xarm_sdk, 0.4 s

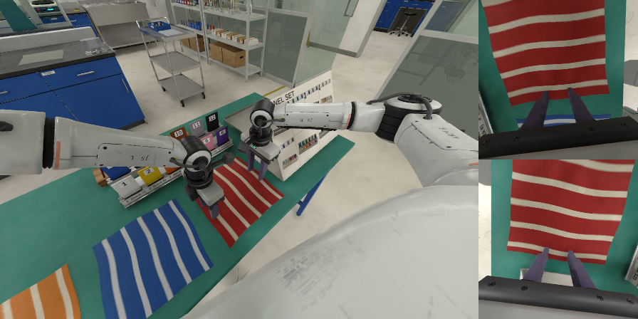R 464 -272 27, 0 0 -100, 96 26 0, 46. L 405 -62 26, 0 0 -100, -96 -26 0, 46. Base. Head -27 48. Camera 140 -36 542, 60 -30 -74, -45 -89 0
right.set_servo_cartesian([463.7, -272.2, 27.1, 179.9, -0.1, 105.3])
right.set_gripper_position(305)
left.set_servo_cartesian([405.4, -61.6, 26.4, -179.9, -0.1, -74.8])
left.set_gripper_position(308)
base.move(0.0, 0.0, 0.0)
head.move(-27.0, 48.1)

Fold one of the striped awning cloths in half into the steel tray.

right.set_servo_cartesian([463.9, -272.4, 23.4, 179.9, -0.1, 105.3])
left.set_servo_cartesian([405.4, -61.5, 20.6, -179.9, -0.1, -74.7])
base.move(0.0, 0.1, 0.0)
